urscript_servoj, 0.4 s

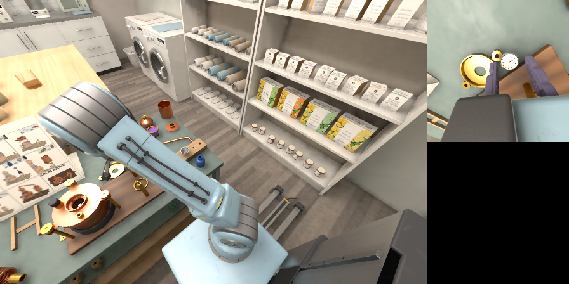R joints -36 39 -18 105 -16 31 53, 576 173 52, 27 -16 -95, -51 -86 0, 42. Torso joints 418. Base. Camera 0 134 643, 51 -43 -75, -65 -76 0
servoj([-0.6328, 0.6777, -0.3108, 1.8286, -0.2791, 0.5426, 0.9254])
rq_move(105)
set_torso([0.418])
set_base([0.000, 0.000, 0.0000])

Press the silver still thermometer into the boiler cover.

servoj([-0.6635, 0.7123, -0.3457, 1.8531, -0.2658, 0.4745, 0.9928])
